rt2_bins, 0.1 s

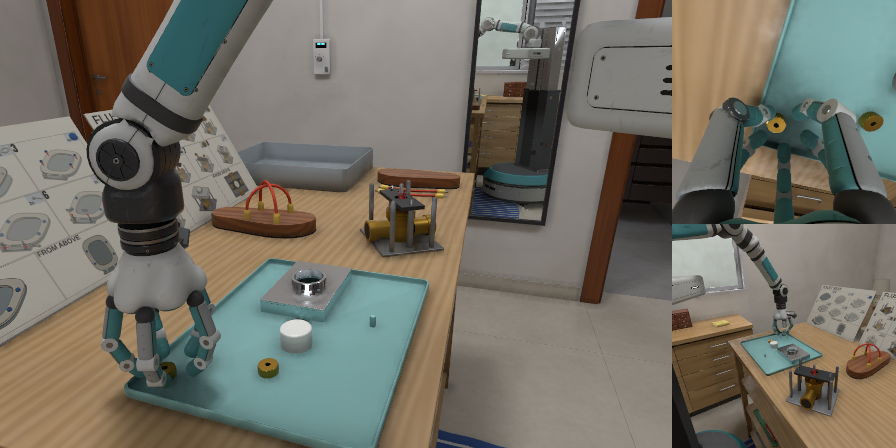R 461 477 29, 0 0 -100, -100 -1 0, 44, tips 0 -30 147, 28 -10 146, 18 24 147, -17 24 147, -29 -10 147. Base. Camera -31 593 372, 75 -56 -35, -60 -80 -1

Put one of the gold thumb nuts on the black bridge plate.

0 128 128 126 128 128 128 185 128 128 128 128 128 128 128 128 128 128 128 128 128 128 128 128 128 128
